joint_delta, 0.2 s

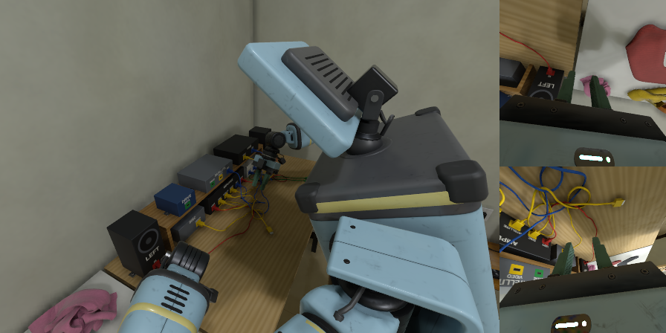R joints 99 69 -81 115 98 -61 -33, 466 -252 157, 14 49 -86, -96 28 0, 35. L joints 111 67 -100 132 50 -70 73, 470 284 140, 50 0 -87, 0 100 0, 28. Torso joints 418. Base. Camera 111 492 706, 41 -77 -48, -89 -46 -1

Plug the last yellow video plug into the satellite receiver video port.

R499464487483563448313500 L501500500500500500500500 B500500500
